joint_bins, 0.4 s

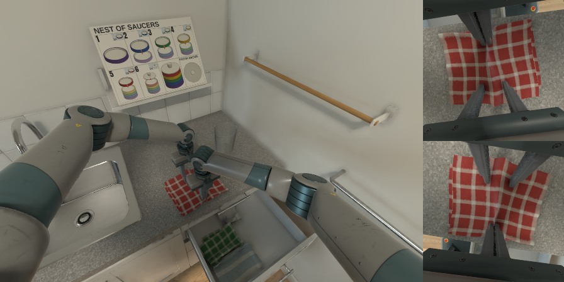R joints 60 -3 -86 69 58 -81 31, 585 129 926, 4 3 -100, 66 -75 0, 2. L joints 79 26 -116 69 97 -58 -97, 677 213 926, -5 -5 -100, -67 75 -1, 50. Torso joints 940. Base. Head 10 42. Camera 140 16 1671, 73 13 -67, 17 -99 0

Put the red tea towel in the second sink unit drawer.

128 128 128 127 128 128 128 0 126 127 128 125 128 128 127 100 128 128 128 128 128 128
